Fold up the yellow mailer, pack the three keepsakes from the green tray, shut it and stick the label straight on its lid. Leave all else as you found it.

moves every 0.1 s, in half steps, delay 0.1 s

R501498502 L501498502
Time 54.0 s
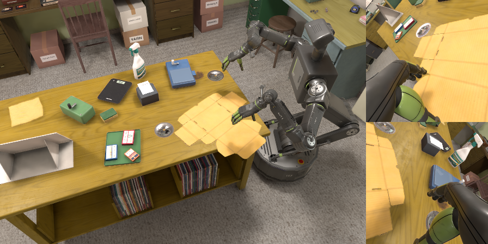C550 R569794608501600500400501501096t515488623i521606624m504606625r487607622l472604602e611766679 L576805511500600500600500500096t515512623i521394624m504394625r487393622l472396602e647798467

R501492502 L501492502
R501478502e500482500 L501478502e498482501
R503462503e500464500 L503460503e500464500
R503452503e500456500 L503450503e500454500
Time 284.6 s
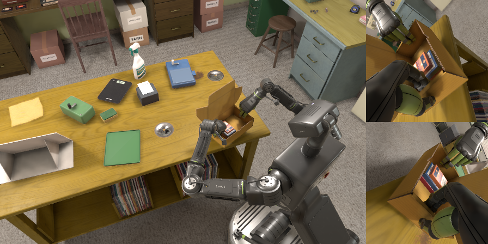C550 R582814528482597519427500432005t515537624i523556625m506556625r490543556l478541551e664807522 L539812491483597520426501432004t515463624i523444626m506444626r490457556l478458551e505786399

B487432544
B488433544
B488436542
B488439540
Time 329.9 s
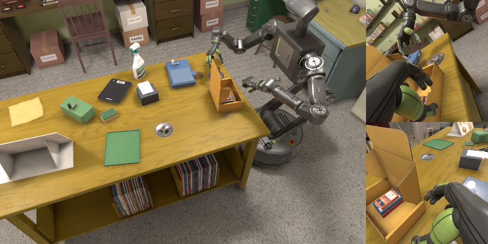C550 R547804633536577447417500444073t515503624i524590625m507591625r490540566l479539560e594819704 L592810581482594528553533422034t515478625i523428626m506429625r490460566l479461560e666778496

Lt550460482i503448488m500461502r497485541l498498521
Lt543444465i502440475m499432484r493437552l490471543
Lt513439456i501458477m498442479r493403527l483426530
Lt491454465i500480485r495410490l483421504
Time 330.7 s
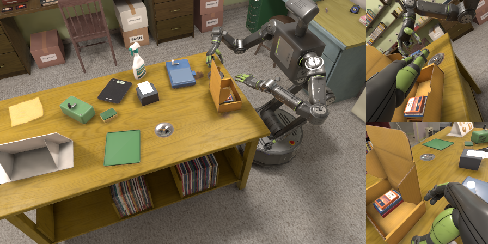C550 R547804633536577447417500444073t515503624i524590625m507591625r490540566l479539560e594819704 L592810581482594528553533422027t559397574i526359600m505351607r482356599l460380588e666778496

R444486451492486494500 L522552534508516503500i500497496r500499499e497524505
R440486425491482492500 L525574544510520505500m500499499
R462486408489482491500 L523582544511522506500m500501500
R492488412491484492500 L516588542511522506500m500501500
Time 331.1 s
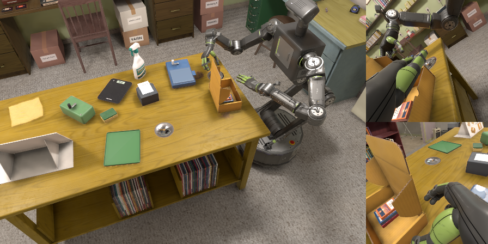C550 R537802621545572447424501435073t515503624i524590625m507591625r490540566l479539560e583813690 L596822589483592535542539418028t555396575i526360601m505346602r482355597l460377585e664786498

R515492429490488495500 L507590539511522506500i501497496m500500499
R519496457493494498500 L495584534510520505500m500499499
L483574526507518505500i500501500
R503498500500500500500 L478546511i500497496
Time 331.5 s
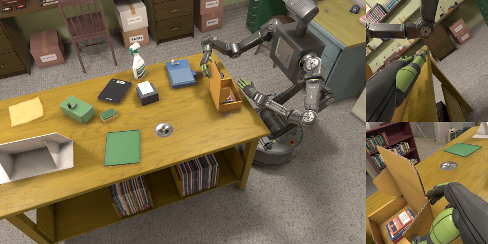C550 R539801608552567447429500429073t515503624i524590625m507591625r490540566l479539560e582813683 L596841597486588545527548416028t555396575i527359601m505346601r482355597l460377585e660801505

L479518503501504502500
L487500498
hold
L499496498
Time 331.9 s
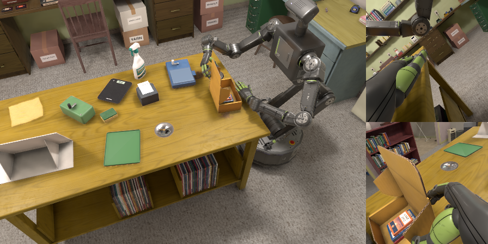C550 R539801608552567447429500430073t515503624i524590625m507591625r490540566l479539560e582813683 L592845597487587547524549416028t555396575i526359601m505346602r482355597l460377585e658804507

hold
Li500501500l500500499
Li501497496
Ll500500499
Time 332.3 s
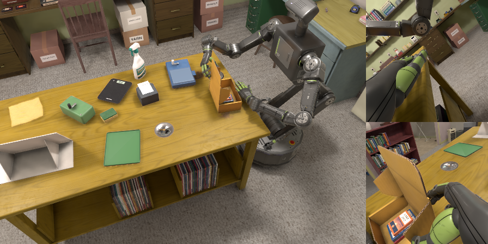C550 R539801608552567447429500430073t515503624i524590625m507591625r490540566l479539560e582813683 L592845597487587547524549416028t555396575i526361602m505346602r482355597l460377585e658804507

R504496502 Ll500501501
Ll500500501
Li500501500
R501498502 Li500497496
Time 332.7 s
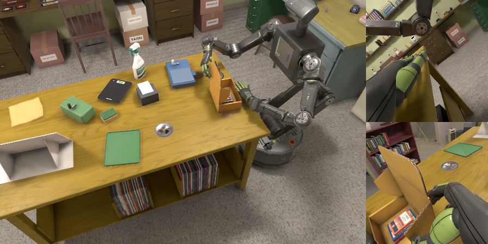C550 R539800608552567447429500430073t515503624i524590625m507591625r490540566l479539560e582813683 L592845597487587547524549416028t555396575i527359600m505346602r482355597l460377585e658804507

hold
R507498502500498500500
R524498506503492503500
R539498508504486505500
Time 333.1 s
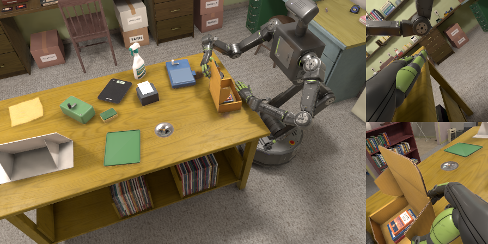C550 R540800609553567448429500429073t515503624i524590625m507591625r490540566l479539560e582813683 L592845597487587547524549416028t555396575i526359601m505346602r482355597l460377586e658804507

R545502512505480506500 Li500501500
R545506512508478509500 Li500497496
R539512511509476513500
R535516509510472515500 Ll498500499
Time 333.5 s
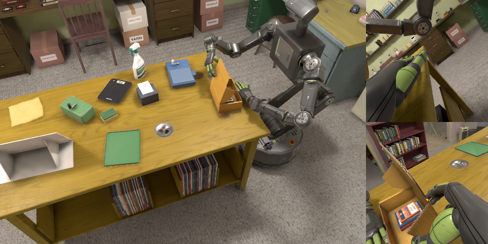C550 R548801611555572457439500421074t515503624i524593625m507591625r490540566l479539560e583814686 L592845597487587547523549416027t555396575i526361602m505346602r482355597l462377586e658804507

R528520508512470516500i499496501 Ll497500499
R521518506512474516500 Li500501500
R515514505508482512500i499496501 Li501497497
R508508503504490507500 Ll497500499
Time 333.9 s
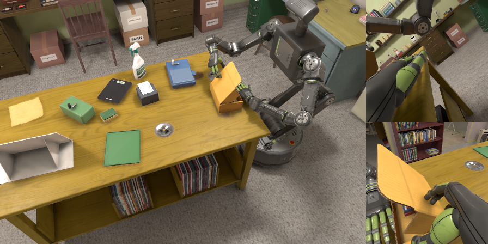C550 R554805614553581474457499410074t515503624i524592625m507591625r490540566l479539560e582813687 L592845597487587547523549416028t555396575i526360601m505346602r482355597l461377585e658804507

hold
L501498502i500500499l497500500
Ri499497500 Li500500499l497501500
Rm500499501 Li500500499
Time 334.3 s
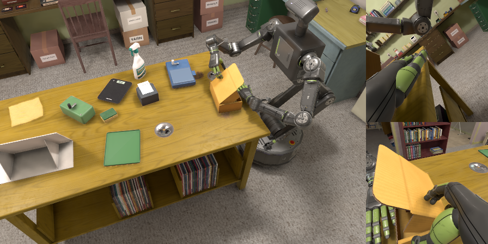C550 R555806614551583477461499408073t515503624i524591626m506591625r490540566l479539560e582813687 L592845597487587547523549416029t555396575i527358599m505346602r482355597l460377585e658804507

Li500497496l498500500
R504504502503496503500i499497500
R510516502506486513500
R513524502510478521500
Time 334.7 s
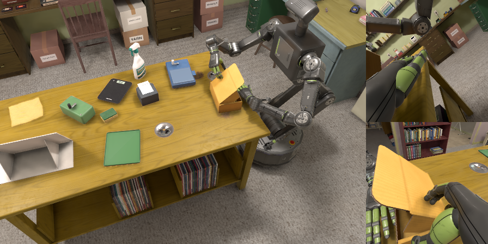C550 R555807614551584478462499408073t515503624i524590625m506591626r490540566l479539560e582813687 L592845597487587547523549416028t555396575i526360601m505346602r482355597l460378585e658804507

R513528502510474523500 Ll498499499
R510528502508474525500i500501500m499499500e498494513 L504498499
R510528502505478524500i501502500e497490521 L514500495
R507520502504484520500 L524500482l499499498
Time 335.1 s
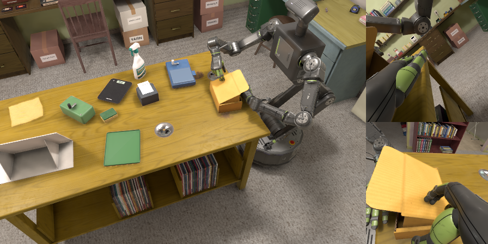C550 R557813615536593492481499402072t515503624i523589625m507591625r490540566l479539560e582811689 L592845597487587547523549416028t555396575i526360601m505346602r482355597l459377585e659803507

R504512502504492510500 L530498452497498500500l501500500e541476474
Ri500501500 L531496426496496498500l502501501e555464468
L529494408496496498500e563460469
L528494398496496498500
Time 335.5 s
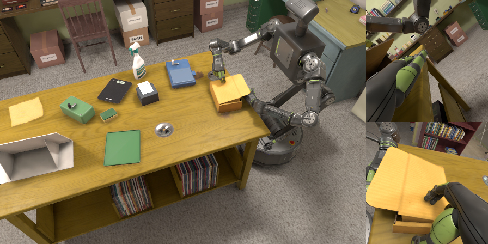C550 R558815615530595496487500401073t515503624i524590625m506591625r490540566l479539560e582811690 L599845585486588545526547416028t555396575i526360601m505346602r482355597l459377585e671797501

L528494396493494498500
R501504502 L528494396493494498500
R501510502m499500500 L527494397495496497500
R503514503 L528492401495494497500
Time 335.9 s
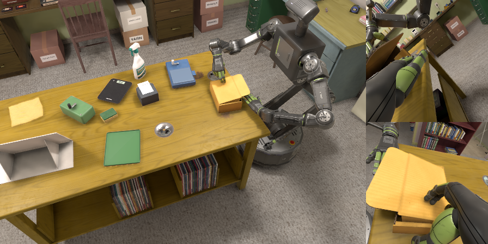C550 R558816615530595496487500401073t515503624i524591625m506590625r490540566l479539560e582811690 L604844564485590541529544415028t555396575i526360601m505346602r482355597l460377585e681789498

L527488410493486495500
L523476426492478494500
L513456451492472491500
Rm500501501 L500438473492468491500
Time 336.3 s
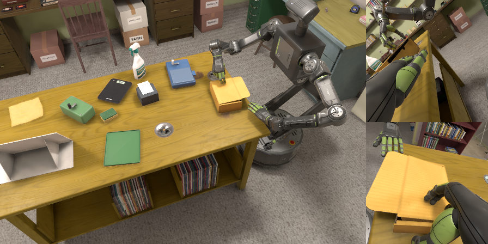C550 R558817615530595496487500401073t515503624i524591625m506590625r490540566l479539560e583812691 L610841545484592536539539417028t555396575i526360601m505346602r482355597l460377585e692779496

L489430496492466491500
L481428511492466491500
L473432524492466491500
L468438533492466491500
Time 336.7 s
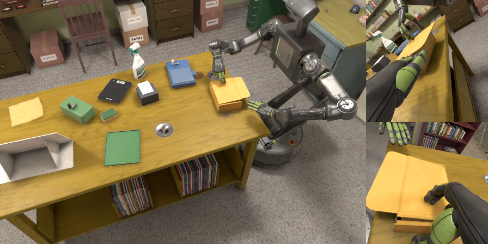C550 R558817615530595496487500401073t515503624i524591625m506591626r490540566l479539560e583812691 L609827542483595526561531427028t555396575i526360601m505346602r482355597l460377585e698767496

L465446542495468491500
L461450547495468491500
L457456554494468490500
L452460558492466491500e405550498
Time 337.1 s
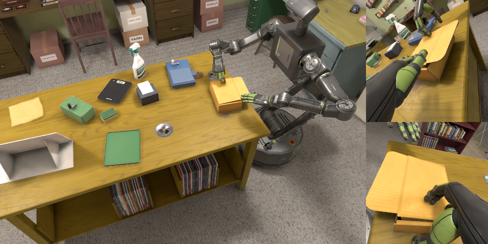C550 R558817615530595496487500401073t515503624i524591625m506591626r490540566l479539560e583812691 L600815550486598515581521445028t555396575i526360601m505346602r482355597l460377585e689773494

L448466562492464491500
L445472564492464491500
Rm499501500 L444480567492464491500
L446484566492466494500
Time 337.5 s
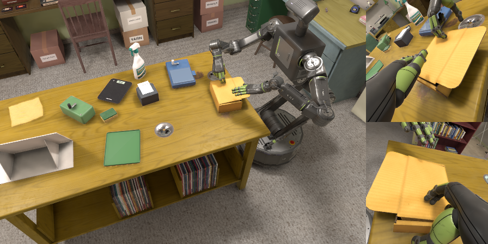C550 R558817615530595496487500401073t515503624i524591625m506591626r490540566l479539560e583812691 L590809561489599508593513465028t555396575i526360601m505346602r482355597l460377585e669782496

L461488550493476495500
L478494530496486495500
L494498511499494498500
Rm500499500
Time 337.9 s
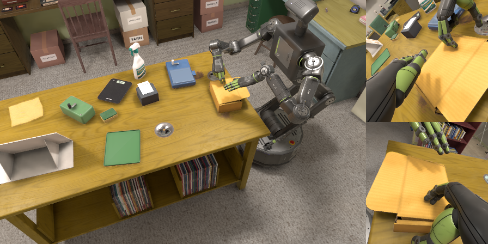C550 R558818616531595496487500401073t515503624i524591625m506592625r490540566l479539560e583812691 L580807572493600501598507483028t555396575i526360601m505346602r482355597l460377585e644786505

hold
hold
hold
Rm500499500 Lt512510505i500502502m500503503r500503503
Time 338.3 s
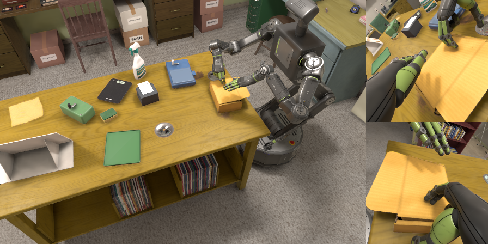C550 R558818616530595496486500401073t515503624i524591625m506591625r490540566l479539560e583812691 L580807572493600501598507483028t555396575i526360601m505346602r482355597l460377585e644786505

Lt523536522i499514512m501514512r501523517l501509508
Lt512565539i498522517m501531520r504575518l507546519
Lt476586544i498529517m502535518r507598482l516577498
Lt445582529m501532511r506574454l516569469
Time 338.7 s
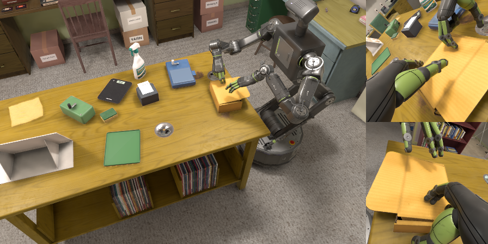C550 R558818615530595496486500401073t515503624i524591625m506591625r490540566l479539560e583812691 L580807572493600501598507483052t576441604i525380617m505369618r485407620l463407602e644786505

Lt450551512r504531455l520534460
Rm501499500 Lt471528499r501505480
Lt492512497i500497499r500501493l501500491
Rt500493500i500507500m500505500 L500500506500498497500t492497499i500503500m500508500r500500495l500500495
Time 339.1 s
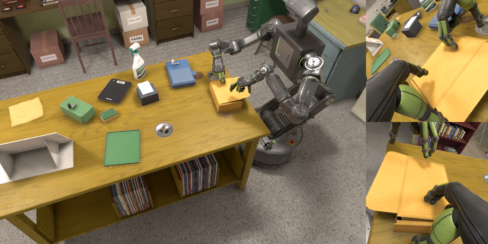C550 R558818615530595496486500401073t515503624i524591625m507591625r490540566l479539560e583812691 L580807572493600501598507483096t522508624i523398626m506393625r490460571l479461564e644786505

Rt500489500i500508500m500511500 L491504524499488487500t494495500i500503500m500511500
Rt500491500i500508500m500513500 L485510540499480477500t495493501i500502500m500506500
Ri500505500m500511500 L484512549498478473500m500504500
Rm499507500 L485512547496478474500i501496498
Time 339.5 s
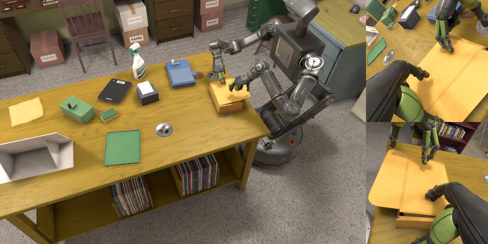C550 R558818616530595496487500401093t515493624i524600626m507602625r490540566l479539560e583812691 L578808577505600501600495493086t515504624i523405627m506402625r490460566l479461560e635786510

L490512543497480479500t500499500i501496498m500502500
Rm499501500 L495512534498484489500t500496500i500494498m500502500e462484533
Rm499499500 L503516519498490510500t500487501i500498499m500506500r500500497l500500498e491482502
R498496494501498502500m499498500 L511518506498496528500t500501500i500496498m500500501r500500499l500500499e515500484
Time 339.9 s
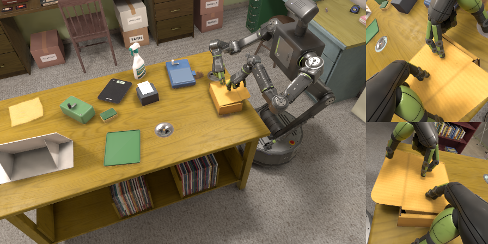C550 R558818616531595495487500401096t515493624i524601626m507606625r490540566l479539560e583812691 L576812586517599501598483507081t515501625i523404627m506404625r490460566l479461560e623785521

R477484477501492507500m499497500 L516516500498500534500t500504499m500499500r500500501
R458474457500486516500m499497500 L513514499499502530500i501495498m500497500l500500501
R439480439500480521500m500497500 L508512501500500521500r500500501
R430492429500478524500 L506508500501500513500t500501500
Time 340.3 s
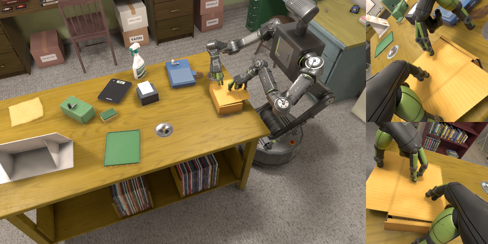C550 R551815609524597498494499400095t515493624i524601626m506603625r490540566l479539560e579808685 L577815586494600499600506508082t515501624i523405627m506404625r490460566l478461559e627787517

R430510423500476524500 L506506500499500508500t500499500i500493498m500501500
R440526428500478524500 L506504500499500508500t500490501i500496499m500505500r500500498l501500499
R462548441500480524500 L504504502499500508500t500482501i500501500m500509500r500500497l501500497
R484558458499482520500 L504506502499500508500t500484501m500507500r500500497
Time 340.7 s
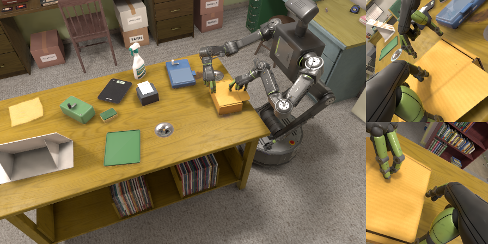C550 R535821592505600501514500401094t515493624i524601626m506602625r490540566l479539560e573798666 L578817586486599499599514508073t515494625i523404627m506409625r490460565l479461558e629789516

R504544480498490513500 L504506502499500508500t500509499i500500498m500495500r500500501l500500501
R516520497 L503508500498500513500t499517499l500500502
R514508504 L500516500498500523500t499519498e523530496
R505502503500500500500 L500520500498500528500t500513498l500500501e530540492
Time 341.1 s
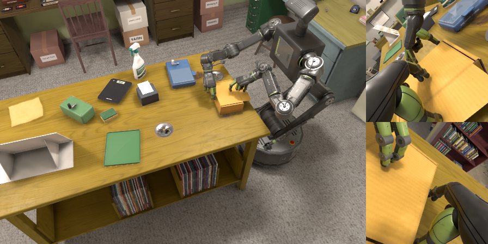C550 R537827589500600500518500402094t515493624i524602626m506602625r490540566l479539560e574801666 L578818586478598498597522508081t515501625i523406626m506405625r490460565l479461559e630791516

L502516499498500523500e524528495
L502512499499500514500
L502512499t501500500
R500498500 Lt500499500
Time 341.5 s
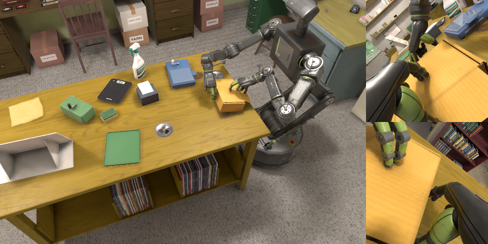C550 R537827590500600500518500402094t515493624i524602626m506602625r490540566l479539560e575801666 L577820586465594498593535507089t515508623i523404625m506404625r490460566l478461559e635796515

Lt501498500
Lt501497500
Lt501496501
Lt501496501
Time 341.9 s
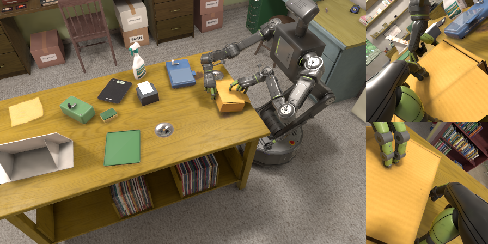C550 R537827590500600500518500402094t515493624i524602626m506602625r490540566l479539560e575801666 L578820586465594497593535507088t515507623i523404625m506403625r490460566l478461559e635796515

Lt501496501
L497506500499500498500t501493501i500502500
L493508498500500494500t501483502i500507501m500507500r500500499l500500499
L489508499501500492500t501474501i500512501m500513500r500500497l501500497
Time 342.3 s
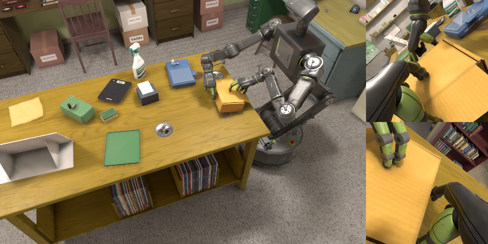C550 R537827590500600500518500402094t515493624i523601626m506602625r490540566l479539560e575801666 L577820586467594498594533507083t515503624i523407625m506402625r490460566l478461559e634796515

L489508499499500490500t501472500i500512501m500515500
L489510496499500487500t501477500m500513500r500500497l501499497
L489512496501500486500t501484500i500506500m500509500r500500497l501499498
Ri504501499 L489516496t500493500i500501500m500504501l500500498
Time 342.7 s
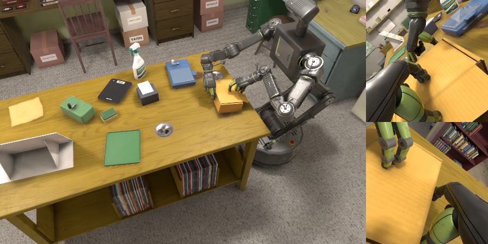C550 R536827590500600500518500402094t514493624i521600626m506602625r490540566l479539560e575801666 L575820586473596498596527507064t515491625i524413626m506411625r490460562l479460556e633794516

L492520497500498500500t500498500i500499500m500501501r500500497l500500498
Rt502500500 L493522495498498507500t500500499i500496500m500498501l500500498
Ri505502499 L493522495496500511500t500501500r500499498l500499498
Rt502499500 L493522495498500510500t500501500i500496499m500495501l500499499
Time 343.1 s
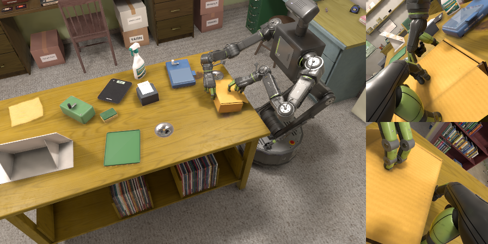C550 R536827590500600500517500401093t514493624i521600625m506602625r490540566l479539560e575801666 L574820586470595498595530507067t515495624i524412626m506414624r490460559l479460553e633795516

Ri506502500 Lt500500501r500499501l500500501
Ri506502500 Lm500495501r500499502l500500502
Rt502499500i506502500 Lt501500500i500499500r500500503l500501503
Ri506502500 Li500499500r500500503
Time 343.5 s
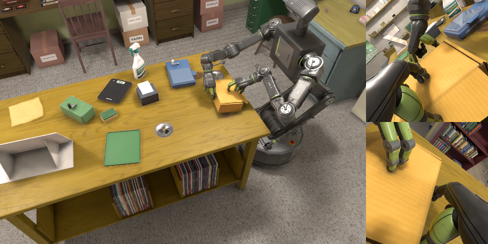C550 R536827590500600500517500401094t515493624i522601625m506602625r490540566l479539560e575801666 L573820586467594498594534507073t514498625i524409625m506411624r490459560l478460554e634796516

L497518497i500498500m500497501
R506502498i507502499 L500514497501498492500t500504501i500495501m500493502r500500502l501500502
R504506499 L502512499501498483500t501509500i500490500m500488501r500500502l501501502
R504508499i506502499 L501512502501500480500t501512499i500490500m500487501r500501503l501501503
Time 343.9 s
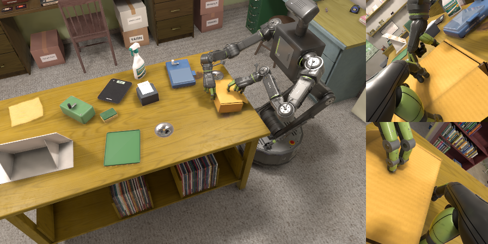C550 R536828590500600500517500401094t516492624i524601626m506602625r490540566l479539560e575801666 L574820586470595498595530508077t515499625i524405626m506408625r490459563l479460557e633795516

R502506499t499500500 L504510502501500480500t501513498i500493499m500488500r499500502l500500502e489486502
R496502498 L503508500500500479500t501514497m500490500
R493496495i499500500 L502506499499500480500t501514496m500493500r500500501
R498494486i496499500 L504504499501500483500t501511496
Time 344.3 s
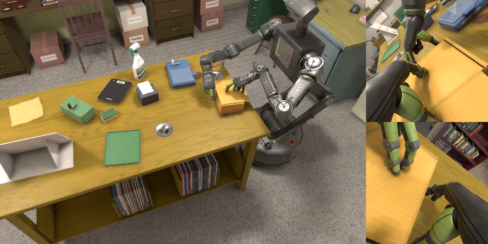C550 R535829589500600500518500402095t515492624i529602625m506602625r490540566l479539560e575801665 L574820586486599498599514508096t515511623i524396625m506393625r490459566l479461559e629791517

R503492482i495499500 L506502500502500487500m500501500
R505492485 L506500500501500492500t501503499m500503500
R505496490 Lt501500500m500504500
L501500502t502498501m500505501
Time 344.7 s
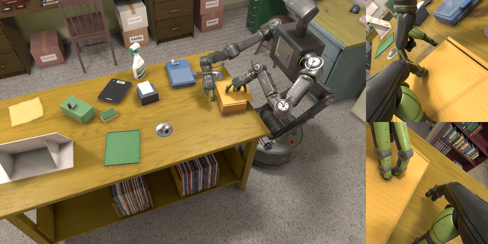C550 R535828585500600500518500402095t515492624i524601625m506602625r490540566l479539560e574799662 L575820586492600499599508508096t515517621i524396625m506393624r490460566l479461559e628791518

Lt502496501
Lt502494502m500505501
Lt502493502m500505501
Lt501492502m500505501
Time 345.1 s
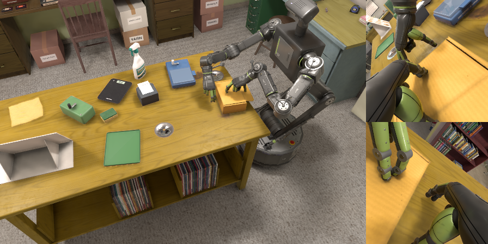C550 R535828585500600500518500402095t515492624i524601625m506602625r490540566l479539560e574799662 L575820586492600499599508508096t517515622i524396625m506394625r490460566l479461559e628791518

L497502500t502492502m500505501
R501498502 L489502499499498498500t501493501m500505501
L480502499499496498500t501496500
L477502498500494500500m500505501
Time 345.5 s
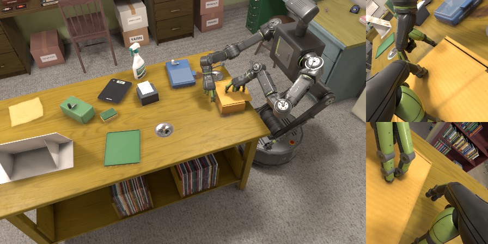C550 R535828585500600500518500402095t515492624i524601625m506602625r490540566l479539560e574800662 L573820585493600499599507509096t519508623i524396625m506395625r490460566l479461559e628790518

L477502498502494499500t500498501
L479502500502494499500
L483492502500496497500t498497501
L490470504501502489500
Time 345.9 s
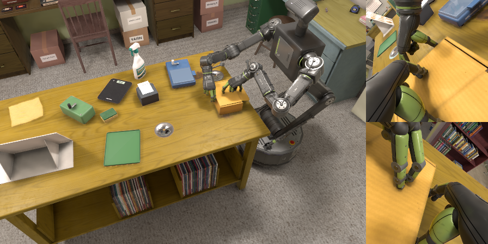C550 R535828585500600500518500402095t515492624i524601625m506602625r490540566l479539560e574800662 L568819585493600499599507513096t519510623i524396625m506397625r490460566l479461559e626790520

L494448505501504486500t498497500m500501500
Rt501501500 L491438502m500497499
L486438499m500496499
Ri500500501 L480438496e483460504
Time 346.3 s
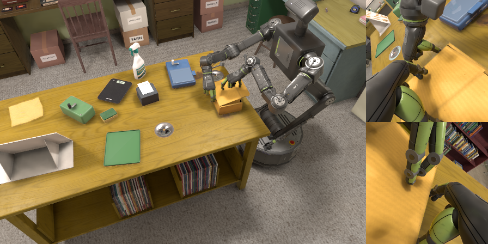C550 R535828585500600500518500402094t514493624i524601625m506602625r490540566l479539560e574799662 L566809585500600500599500512096t517508623i524396625m506398625r490460566l479461559e622785522

L478444496
L480450496t499502501
L486466496
L494482500t499503500
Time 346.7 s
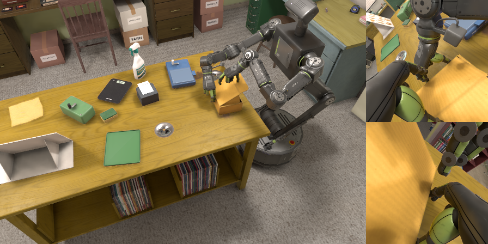C550 R535828585500600500518500402094t515493624i524602626m506602625r490540566l479539560e574800662 L562798584500600500599500511096t516509624i524396625m506396625r490460566l479461559e618777523

hold
L501498502
hold
L507496502
L518488503
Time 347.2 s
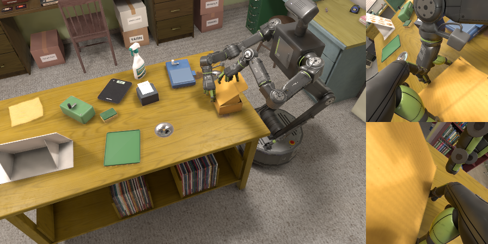C550 R535828585500600500518500402094t515493624i524601626m506602625r490540566l479539560e574800662 L561797584500600500599500511096t515510624i524396625m506396625r490460566l479461559e618776523

L528482505
L531480505500498500500e500484497
L529496506e505476490
L529528506e509494489
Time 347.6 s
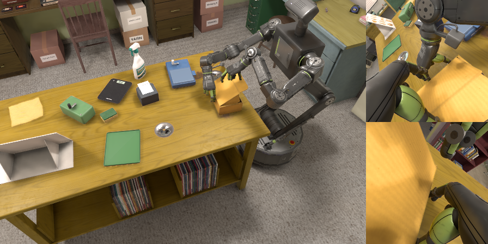C550 R535828585500600500518500402094t515493624i524601626m506602625r490540566l479539560e574799662 L567794585499600500599501512096t515510624i524396625m506396625r490460566l479461559e618773522

L529552506e514520488
L527562506
L522564507
L518564505
